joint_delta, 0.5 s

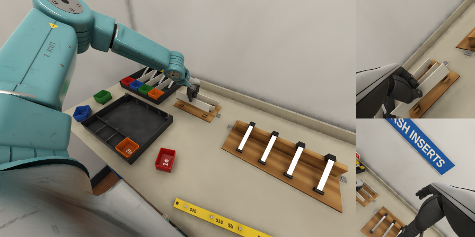R joints 128 -5 -54 54 61 -114 51, 512 12 487, 0 0 -100, 100 0 0, 96, tips 15 -12 123, 21 106 124, 4 106 125. L joints -53 135 37 97 71 -32 62, 590 293 87, 0 0 -100, -100 6 0, 0, tips 15 -42 124, 21 -53 125, 4 -53 126. Torso joints 291. Base. Camera 140 47 487, 56 40 -72, 58 -81 0

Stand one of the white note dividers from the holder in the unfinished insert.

L619356496559770478014500t506458473i498527483m501518489
